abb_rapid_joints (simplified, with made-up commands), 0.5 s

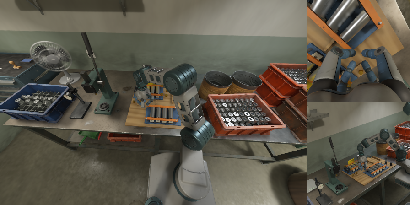R joints 5 -51 28 94 -1 58 -46, 514 284 919, -1 0 -100, -4 100 0, 32, tips 0 -26 158, 25 0 158, 0 25 158, -25 0 157. Torso joints 576. Base. Head 4 50. Camera 17 169 1543, 64 5 -77, 8 -100 0
MoveAbsJ [5.0,-50.6,28.1,93.9,-0.7,58.5,-46.3], v10, fine, tool0;
g_MoveTo 32.1;
Set_thumb [0.0,-25.6,157.9];
Set_index [25.2,0.0,157.5];
Set_middle [0.0,25.5,157.7];
Set_ring [-24.9,0.0,157.0];
Set_torso [576.2];
Set_base [0.0,0.0,0.0];
Set_head [4.5,50.4];

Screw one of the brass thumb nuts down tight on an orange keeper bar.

MoveAbsJ [-8.0,-36.6,48.8,62.2,0.3,68.9,-79.2], v300, fine, tool0;
g_MoveTo 32.2;
Set_thumb [0.0,-25.4,157.6];
Set_index [25.5,0.0,158.0];
Set_middle [0.0,25.3,157.6];
Set_ring [-25.3,0.0,157.4];
